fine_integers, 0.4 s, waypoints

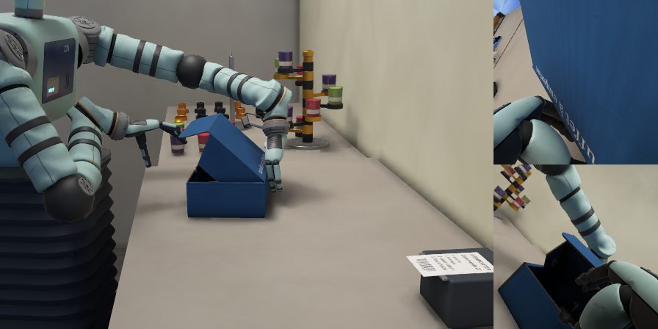R 332 41 120, 46 26 -85, 79 32 52, 81, tips 12 -10 103, 18 89 104, 3 89 105. L 593 58 41, 10 21 -97, -2 98 20, 36, tips 13 -15 105, 18 -64 106, 3 -63 105. Base. Camera 669 -1426 464, -9 96 -25, 100 9 -2
33242,4128,12041,15398,23378,7077,8060,1234,-1017,10333,1798,8911,10415,332,8944,10498,59346,5832,4144,-173,30211,3145,3601,1287,-1497,10453,1784,-6367,10579,329,-6349,10542,0,0,0

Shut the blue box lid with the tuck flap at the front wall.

34865,5986,19474,16842,23558,6032,8060,1240,-1016,10343,1792,8891,10377,338,8960,10497,59335,5912,4136,-160,30197,3142,3575,1281,-1502,10454,1792,-6390,10495,335,-6308,10534,2,-2,-3
